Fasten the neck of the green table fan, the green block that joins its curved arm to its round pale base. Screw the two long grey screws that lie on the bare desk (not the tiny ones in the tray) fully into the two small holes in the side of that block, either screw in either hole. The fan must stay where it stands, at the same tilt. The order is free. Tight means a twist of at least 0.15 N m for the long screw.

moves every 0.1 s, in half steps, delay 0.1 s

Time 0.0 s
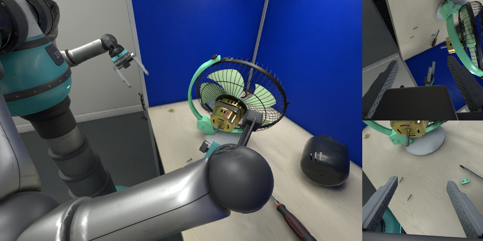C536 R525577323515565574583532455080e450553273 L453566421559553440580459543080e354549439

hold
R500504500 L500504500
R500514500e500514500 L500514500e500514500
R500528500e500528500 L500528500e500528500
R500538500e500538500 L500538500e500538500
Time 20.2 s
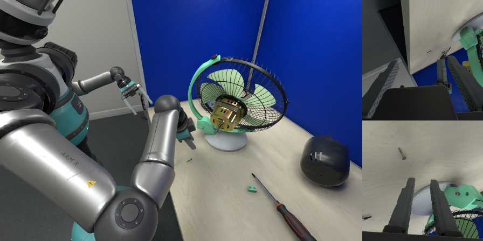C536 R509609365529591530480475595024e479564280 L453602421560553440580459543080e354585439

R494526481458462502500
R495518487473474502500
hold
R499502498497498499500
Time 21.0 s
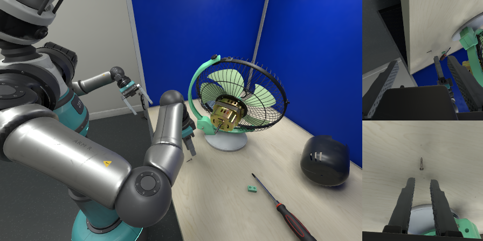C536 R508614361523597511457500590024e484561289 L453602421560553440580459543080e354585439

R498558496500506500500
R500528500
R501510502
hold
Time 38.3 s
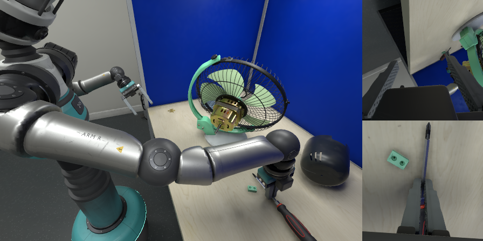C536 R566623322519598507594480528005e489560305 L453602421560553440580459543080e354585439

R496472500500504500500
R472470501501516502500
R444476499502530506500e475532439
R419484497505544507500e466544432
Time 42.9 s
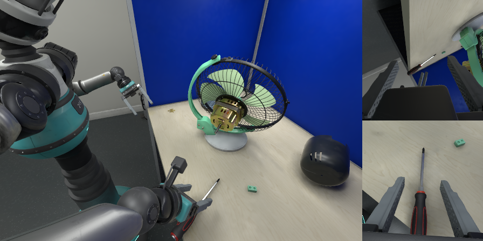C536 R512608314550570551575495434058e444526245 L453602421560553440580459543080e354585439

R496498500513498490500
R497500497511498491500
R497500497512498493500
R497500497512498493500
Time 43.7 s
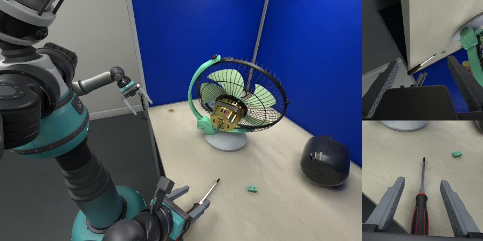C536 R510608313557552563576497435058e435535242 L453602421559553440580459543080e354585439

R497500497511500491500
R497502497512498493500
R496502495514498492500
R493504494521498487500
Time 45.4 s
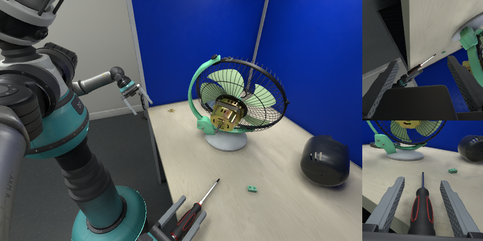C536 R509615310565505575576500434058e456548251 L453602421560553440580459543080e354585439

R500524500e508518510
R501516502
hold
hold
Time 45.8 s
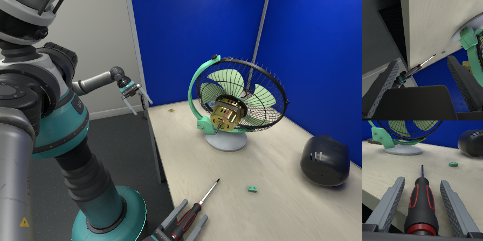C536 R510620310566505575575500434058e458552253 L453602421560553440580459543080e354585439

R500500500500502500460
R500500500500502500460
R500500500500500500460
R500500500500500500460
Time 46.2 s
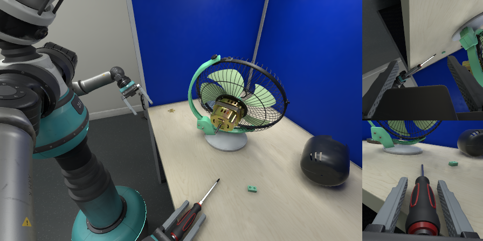C536 R510620311566505575575500434044e458553253 L453602421560553440580459543080e354585439

R499500498500500500465
hold
hold
R500500500
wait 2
R500486500 L515486483480492499482
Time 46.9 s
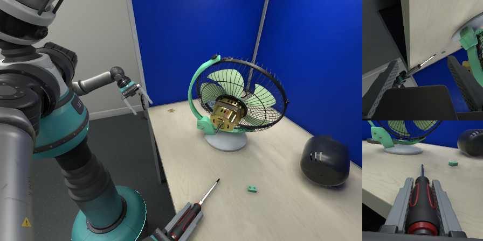C536 R510620310566505575575500434030e458553253 L453602421560553440580459543080e354585439

R500468500e469478476 L529472464458484498500
R501454502e455472469 L539460454441480498500
R500450504500498500500 L546452453430476498500
R498462512500490500500 L550448458423474501500
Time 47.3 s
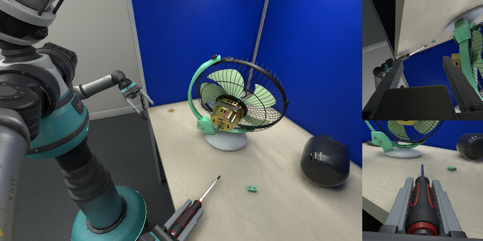C536 R510615310566505575575500434030e453549249 L459597414566536434575472560062e356590434

R495480515502480499500 L547448468420474505500
R496494517502476499500 L546452479419476507500
R496498521502474499500 L542458487418478510500
R496500523502474499500 L542466496415480513500
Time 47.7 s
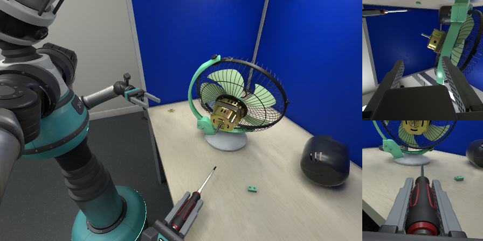C536 R509609313557505582582500443030e450546248 L469586407578499438561517577062e360598422

R496500523502476499500 L542476502414482518500
R497500525502476499500 L541488505411484521500
R498500527502476499500e521514515 L539500506410486524500
R499502529500474500500 L540514503409488526500
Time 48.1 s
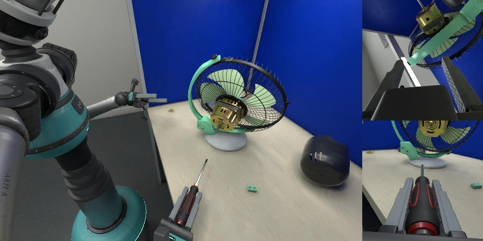C536 R509609319541503591591501459030e455548251 L478580407588476458546569556062e363603410

R498502527500476500500 L539528499407490527500
R501500523501480497500 L537542489405492532500
R499500518502486499500 L535548481406496534500
R500500511500492500500 L538538482403502531500
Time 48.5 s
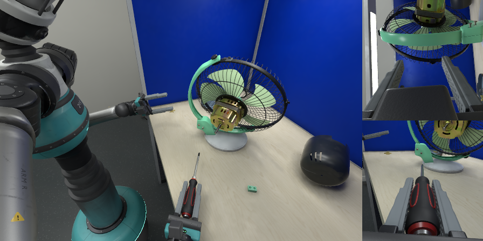C536 R509610325524503597597500476030e461551255 L487586406595475483525597498062e364604403

L545526488400506530500
L549522487401512534500
L544522482405514537500
L538526471411516541500
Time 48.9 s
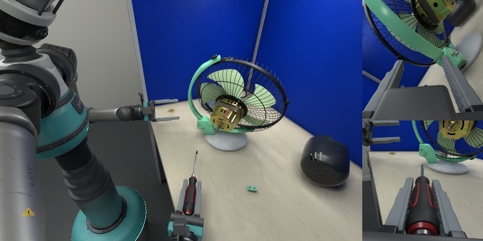C536 R509610326520503598598500480030e462552256 L496592402599490491501573431062e371603423

L530530462416516543500
L527534465429514544500
L527534476444508542500
L535532505471500534500
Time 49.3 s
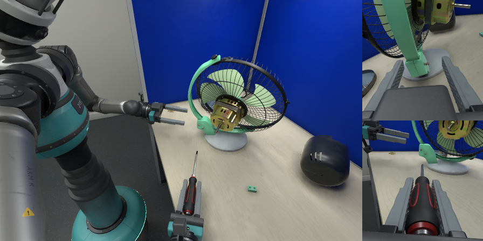C536 R509610326521503598598500479030e462552256 L504598395597513480478516404062e386599438

L540530529492492523500
L536524535502490514500
L528516527502492510500
L517508515502496506500
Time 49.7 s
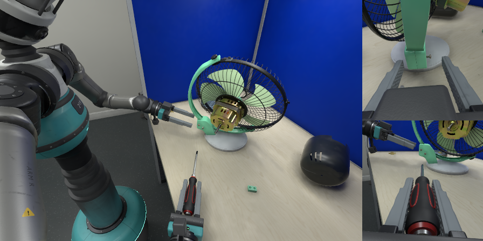C536 R509610326521503598598500479030e462552256 L511605399594529481480500402062e396596442

hold
hold
L498500501
L500500500
L509494496501500502500
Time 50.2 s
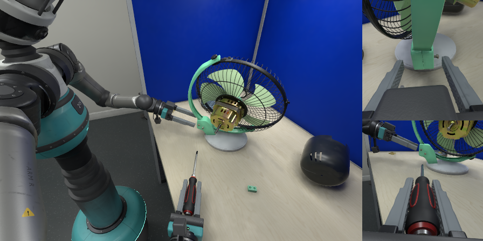C536 R509610326521503598598500479030e462552256 L513606401593531483482500402062e398596442

L520488490500500504500
L524488490500500504500
L519490494
L516494496501500502500
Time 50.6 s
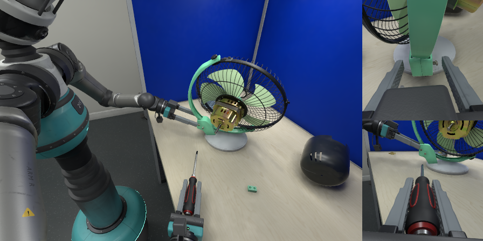C536 R509610326521503598598500479030e462552256 L517604399593533483482500402062e403596442

L512496497501500502500
L506498500
hold
hold
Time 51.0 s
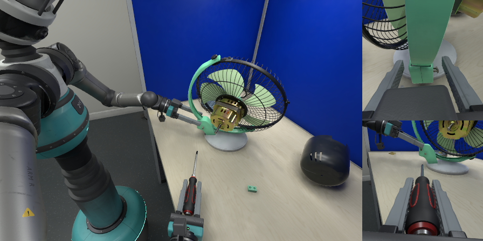C536 R509610326521503598598500479030e462552256 L519603398592535483482500402062e406596441

R505498528 L500500500500500500464
R510498556
R512498571
R511500565
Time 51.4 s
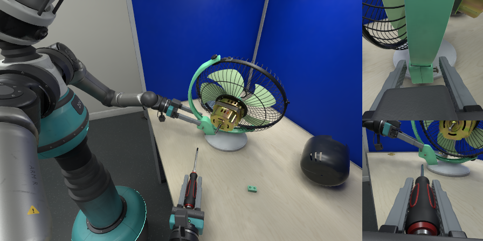C536 R510610332520503598598500479030e464552257 L519603398592535483482500402049e406596441

R505500539
R501500513
hold
hold
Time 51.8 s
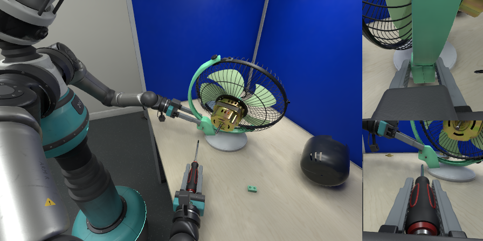C536 R511610341521503598598500479030e467554260 L519603398592535483481500402038e406595441

R502498506505500528500
R505498511512502560500
R505500517516504586500
R505500522518504601500
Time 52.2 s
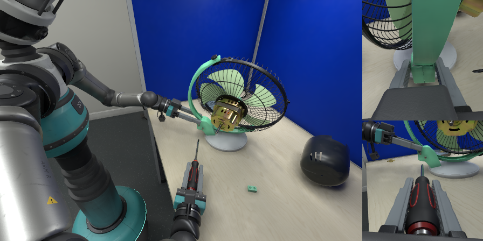C536 R512609342521503598595522479030e468553261 L519603398592535483481500402038e406595441

R505500524518504607500
R507500523519504609500
R505502522519504609500e511498511
R503502523518504607500e505504507
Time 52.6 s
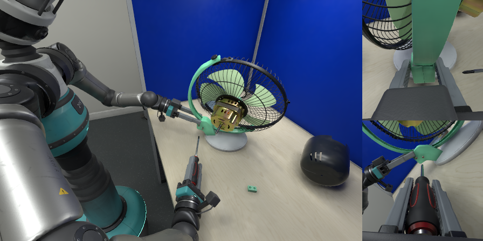C536 R513610347522503598551585486030e471553263 L519603398592535483481500402038e406595441

R502500516516504591500e504502505
R501500513512504566500
R501500508506502536500
hold
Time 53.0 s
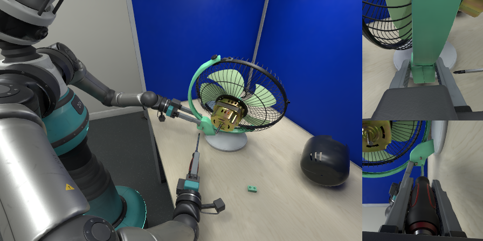C536 R514610351522505597488599498030e472553265 L519603398592535483481500402038e406595441

R500500500501500502500
hold
R500498500500500494500
R501496502495498461500
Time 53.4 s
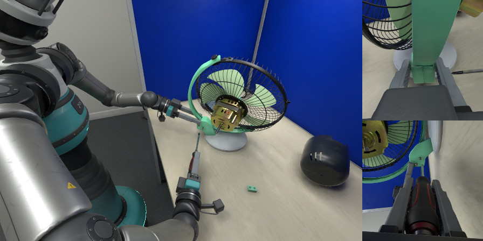C536 R514610351522505597482598499030e473553265 L519603398592535483481500402038e406595441

R501494502489496425500
R501496502486496408500
R501498502485496407500
R500498504485498405500
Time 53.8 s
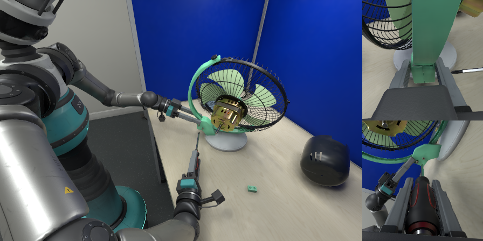C536 R514609352521503598535593490030e471554265 L519603398592535483481500402038e406595441

R500498504485498405500
R499500503484496407500
R501500502484496414500
R501500502490498444500
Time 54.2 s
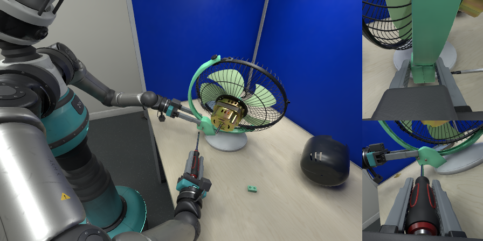C536 R514609353520502598586547481030e470557264 L519603398592535483481500402038e406595441

R500500500
hold
hold
R511496500502502499500
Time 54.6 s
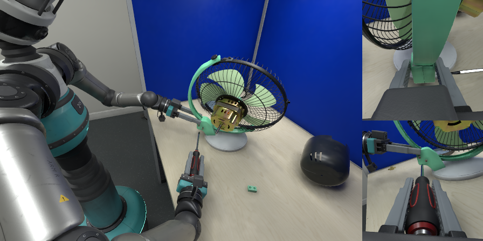C536 R514609353520502598593531480030e469557264 L519603398592535483481500402038e406595441

R520496502
R518498506502502499500
R508498510
hold
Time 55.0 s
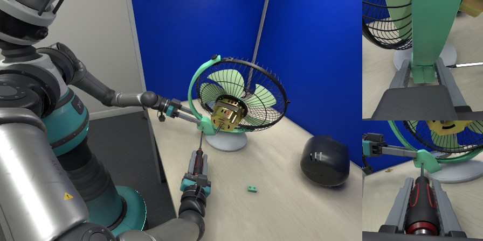C536 R517608353521501598593531479030e470558265 L519603398592535483481500402038e406595441

R499500503
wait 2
R502500504
R503502507
hold
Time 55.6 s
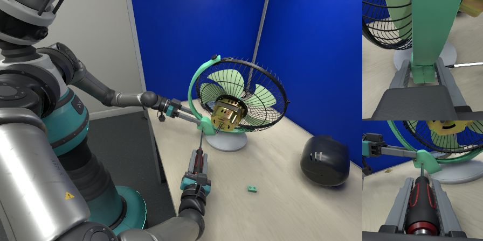C536 R517608354521501598593531479030e471558265 L519603398592535483481500402038e406595441

R502500504
R500498504
R501498508
R501500508
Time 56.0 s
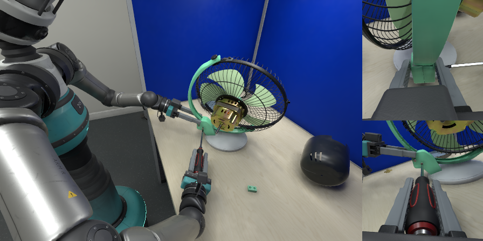C536 R517609355521501598593531479030e471559266 L519603398592535483481500402038e406595441

R501500508
R501500508
R503500512501500508500
R503500512507500543500
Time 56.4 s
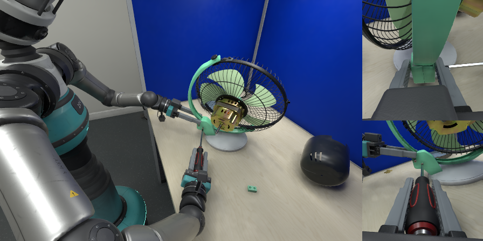C536 R517609357521501598593531479030e472559267 L519603398592535482481500402038e406595441

R504500509514502581500
R501500508517504599500
R501500508516504603500
R501500508517504605500
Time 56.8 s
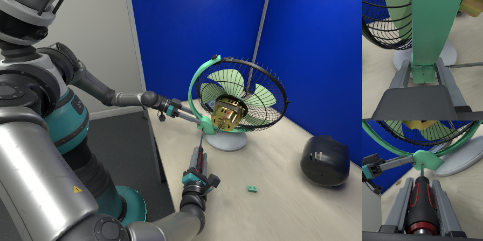C536 R518609357522502598566573484030e473558268 L519603399592535482481500402038e406595442

R503500507518504607500
R501500508518504607500
R501500508517504599500
R501500508511504563500
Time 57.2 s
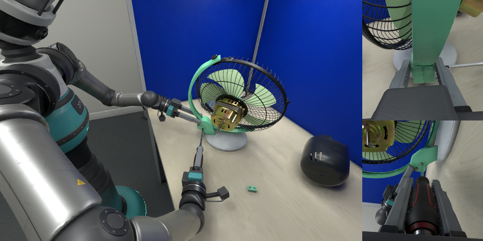C536 R518609357523504597496600497030e475555269 L519603399592535482481500402038e406595442

R501498508504502524500
R501498508
hold
hold
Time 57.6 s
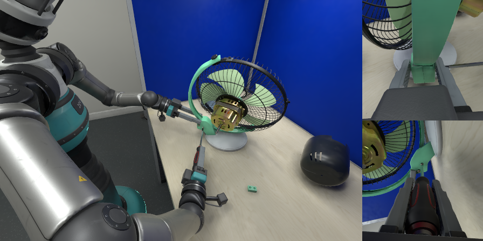C536 R518609357523505597469595503030e475554269 L519603399592535482481500402038e406595442

R502498504
R500498500500500494500
R500498500491500452500
R500498500484498407500
R501498502482496387500
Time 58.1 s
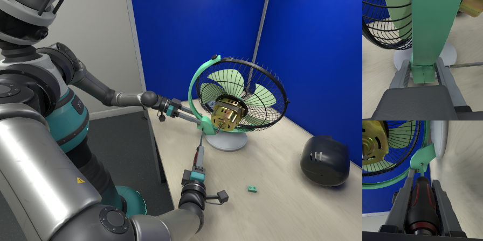C536 R518609357523504597493600497030e475554268 L519603399592535483481500402038e406595442

R501498502480496383500
R499498503479496381500
R499498503479496381500
R499500503479496381500
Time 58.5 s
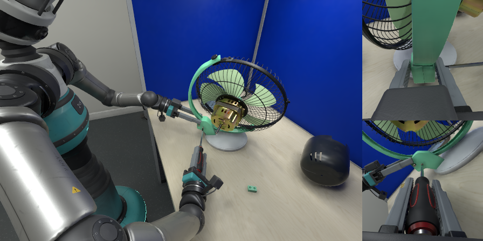C536 R518609357522502597571568483030e473558267 L519603399592535483481500402038e406595441

R499500503479496381500
R497500503477496382500
R497500503477496382500
R499502503479496381500
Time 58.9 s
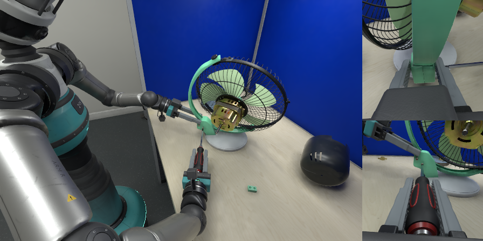C536 R517608357520501598597485481030e470561266 L519603399592535483481500402038e406595441

R499502503479496381500
R499502503477496382500e497502499
R499502503479496390500e504492500
R501502502487498432500
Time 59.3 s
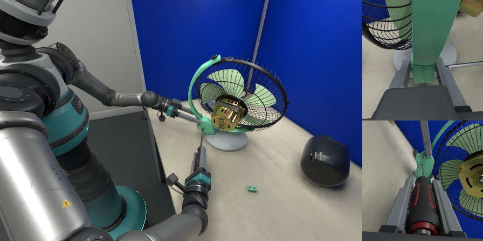C536 R517609357517503598541409495030e469562266 L519603399592535483482500402038e406595441

R501502502495500476500
R501502502498500496500
hold
hold
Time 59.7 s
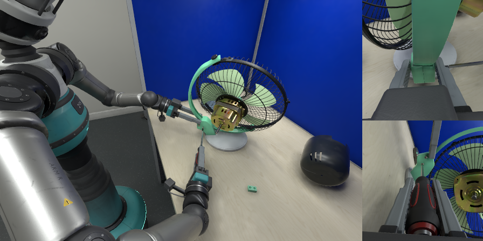C536 R517609357517503598530405498030e469562266 L519603399592535483482500402038e406595441

R501500508
R502500514500502511500
R502500514508502551500
R501500513515502595500
R501498513520504617500
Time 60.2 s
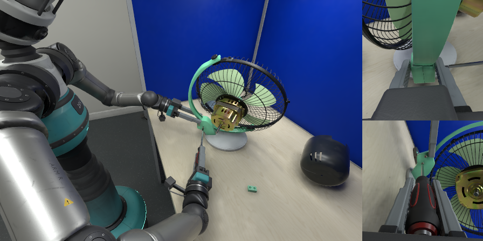C536 R517609357518503598544410495030e470562266 L519603399592535483481500402038e406595442

R501498513520504624500
R501496513522504623500
R503496512522504623500
R502496510522504623500
